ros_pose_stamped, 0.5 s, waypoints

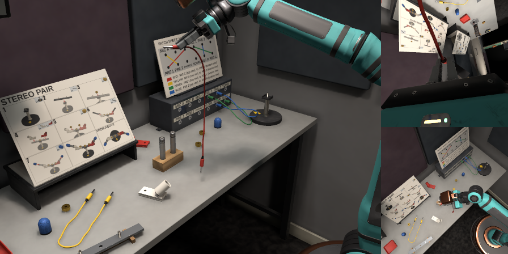R 648 -271 511, 82 10 -56, -11 99 0, 13. Base. Camera 738 858 790, -9 -89 -45, -99 11 0
pose: {position: {x: 0.6481, y: -0.2706, z: 0.5109}, orientation: {x: -0.049, y: 0.882, z: 0.028, w: 0.467}}
gripper: {position: 0.0127}
base: {forward: 0.0000, left: 0.0000, turn_left: 0.000}

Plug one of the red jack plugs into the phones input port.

pose: {position: {x: 0.6487, y: -0.2692, z: 0.5132}, orientation: {x: -0.049, y: 0.882, z: 0.028, w: 0.467}}
gripper: {position: 0.0000}
base: {forward: 0.0000, left: 0.0001, turn_left: 0.000}
